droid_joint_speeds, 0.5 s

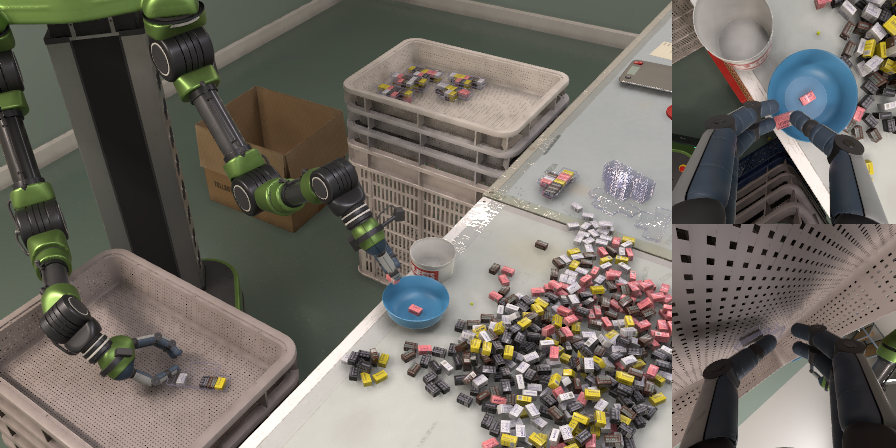R joints -17 37 59 32 -60 -133, 670 139 725, -21 84 -50, -88 6 47, 16, tips 0 -17 146, 12 16 147, -12 16 147. L joints 32 38 89 -1 -78 147, 619 622 849, -2 42 -91, 99 15 4, 13, tips 0 15 145, 12 -14 146, -12 -16 146. Torso joints 409. Camera 1771 403 1880, -79 7 -61, 14 99 -6

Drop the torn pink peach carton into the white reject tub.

[0.00, 0.00, 0.00, 0.00, 0.00, 0.00, 0.85, 0.000, 0.000, 0.000, 0.000, 0.000, 0.000, 0.000, 0.000, 0.000, 0.26, 0.03, -0.09, -0.10, 0.05, 0.10, 1.00, 0.000, 0.000, 0.000, 0.000, 0.000, 0.000, 0.000, 0.000, 0.000, 0.000]
